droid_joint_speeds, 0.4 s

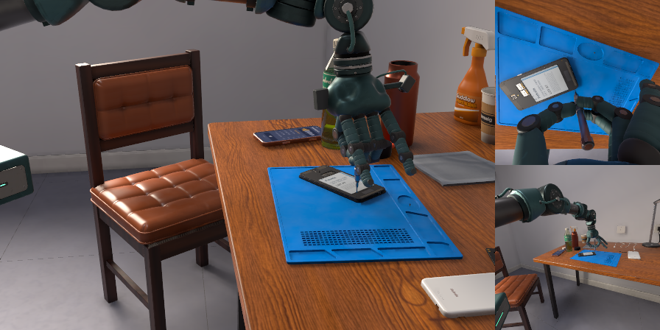R joints -40 67 38 16 68 57, 676 479 73, 14 -2 -99, 83 -54 13, 0, tips 0 -11 128, 35 95 135, 12 6 130, -12 6 130, -35 88 140. Camera 1051 -299 404, -57 73 -37, 79 61 -1

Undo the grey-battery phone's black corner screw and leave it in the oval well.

[-0.03, 0.09, -0.20, 0.24, 0.15, 1.14, 1.00, 0.000, 0.000, 0.000, 0.000, 0.000, 0.000, 0.000, 0.000, 0.000, 0.000, 0.000, 0.000, 0.000, 0.000, 0.000]
